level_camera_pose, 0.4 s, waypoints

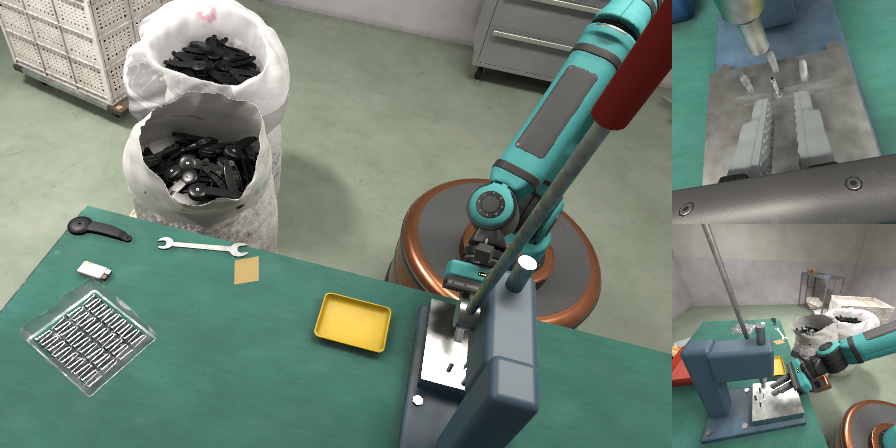R 303 758 463, -19 55 -82, -98 -1 22, 17. Camera 846, 8 73 68, 99 -11 0
R576689366481555418402499522017

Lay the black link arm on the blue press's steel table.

R547681388490573432402481494017
